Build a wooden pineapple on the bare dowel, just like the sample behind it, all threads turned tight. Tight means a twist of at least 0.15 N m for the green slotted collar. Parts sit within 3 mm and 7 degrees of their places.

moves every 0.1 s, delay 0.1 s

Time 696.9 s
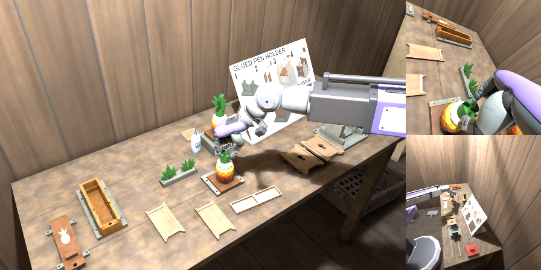C538 R516658430501600498405501531007t516527621i516567623m507532571r493528565l484531557e566604416

R501499500502557500500
R501499500502557500500
R501499501501557499500
R501499500501558499500
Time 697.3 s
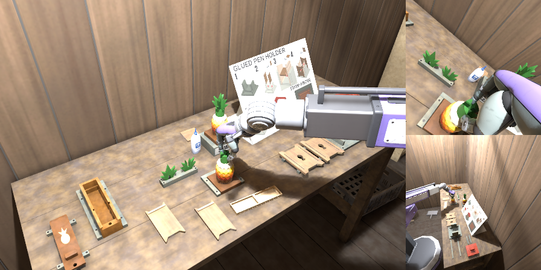C538 R516658430499600498454501589007t516527621i516567623m507532571r493528565l484531557e557604401

R501499500501558499500t500514496m500500499r499501498
R500499500501558499500
R500499500501558498500
R501499500500558498500
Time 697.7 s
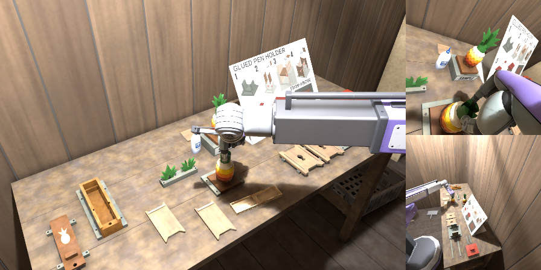C538 R516658430498600499521501598007t516527621i516567623m507532570r492529564l483531557e537605398

R501499500500557499500
R501499500500552499500
R501499500500533498500
R501499500499514499500
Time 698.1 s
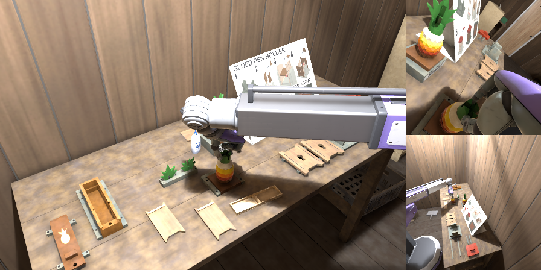C538 R516658430499600501588501547007t515527621i516567623m507532570r492529564l483531557e519605407

R502499500
hold
R501499500t501510497i501490498
Rt501506499i500494499
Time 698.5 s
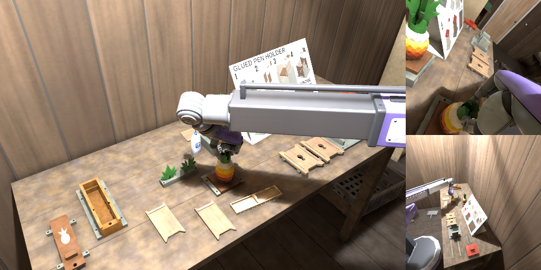C538 R516658430499600500593500536007t515527621i515567623m507532570r492529564l483531557e516605410

Rt500503500i500497500r500500499l500500501
R502499500500499500500t500501500i501500500r500501500l500501500
R502499500500497500500t500500499r499500500l501500500
R501499500500496500500i500501500r500500499l501500500
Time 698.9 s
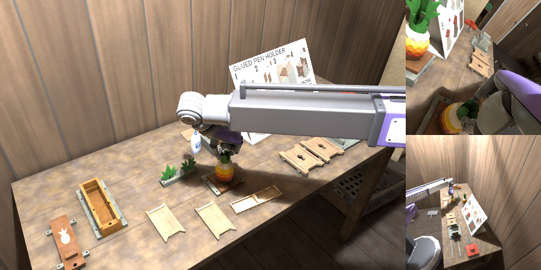C538 R516658430500600500593500537009t515525622i516568623m507532570r492529565l483531556e516605410

R501499500500493500500t500500499i500501500r500499500
R501499500500489500500t500499500i499502500
R501499500500475500500t500495500i500506499m500500502r500500501l500500502
R501499500500457500500t500494501i499506500m500501507r500500503
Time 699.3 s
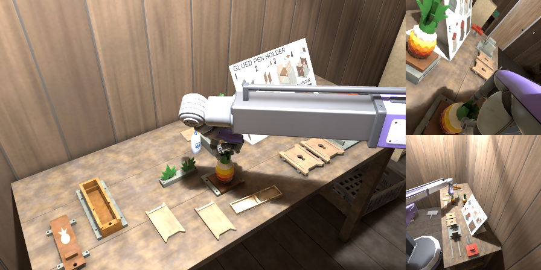C538 R516658430500600500587500548012t515524621i515569623m507532570r492528565l483531556e518605408

R501499500501444501500i500505500m500500509r499502509l499500507
R501499500501440501500t501498500i500503500m499502510l499501510
R501499500501440501500r499502508l499501510
R501499501500439501500r500501505l500501508
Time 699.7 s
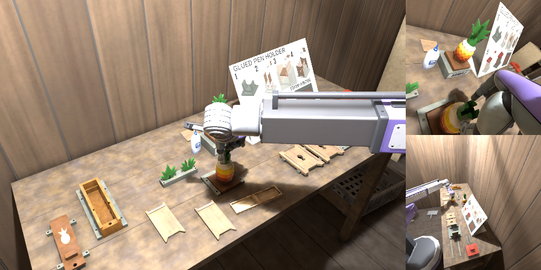C538 R516658430500600499532500595020t515519622i515575623m507533580r491530573l482531564e533605398

R501498500500439501500m500501503r500501503
R501498500500439501500m500501503l500501502
R501498500500440502500m500501503l500501501
R501498500500442502500m500501503l500501501
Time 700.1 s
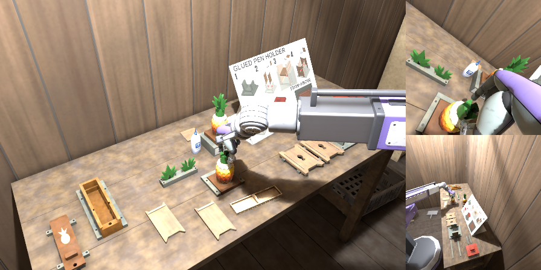C538 R516658430502600499451502587021t515519621i515576623m506534583r491531578l482532570e554605400

R501498501500442502500m500501503
R500499501499442502500m500501502
R500499501499442502500m500501501
R500498501499441502500
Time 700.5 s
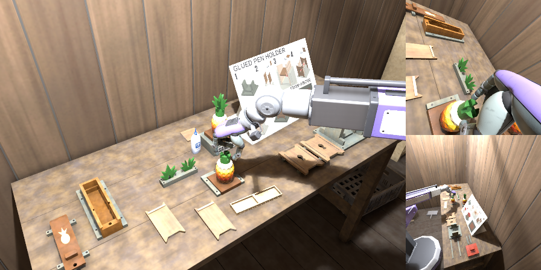C538 R516658430502600500404502527022t515519621i515576623m506535586r491532578l482532570e566604414

R501497500499440501500
R500498500498440501500
R500498500498440500500
R500498500498440500500
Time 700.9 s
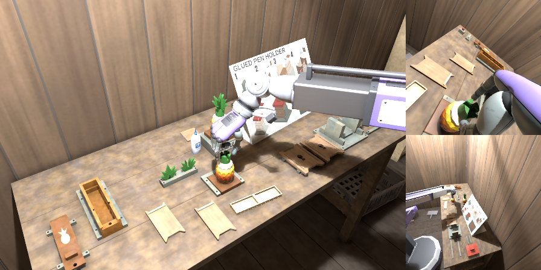C538 R515658430501600501414501448022t515519621i515576623m506536586r491532578l482532570e561605432

R501498500498439500500
R501498500498439500500
R501498501499440499500
R501498501499439499500
